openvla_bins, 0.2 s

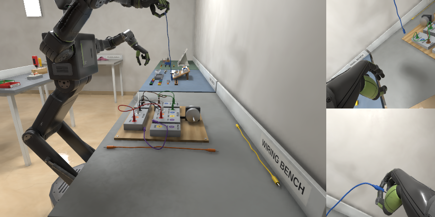R 18 -504 1067, 67 72 16, 73 -61 -30, 0, tips 17 35 105, 19 56 108, 6 45 63, -10 43 56, -22 42 51. L -148 -328 1457, 1 95 33, -100 -2 7, 22, tips 15 -29 124, 23 -65 125, 6 -65 125, -10 -40 66, -22 -39 59. Base. Camera 407, 0 -94 -33

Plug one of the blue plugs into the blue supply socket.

122 130 155 129 123 130 0 128 128 128 128 128 128 128 128 128 128 128 128 128 128 128 128 128 128 128 128 128 59 128 128 128 128 128 128 128 128 128 128 128 128 128 128 128 128 128 128
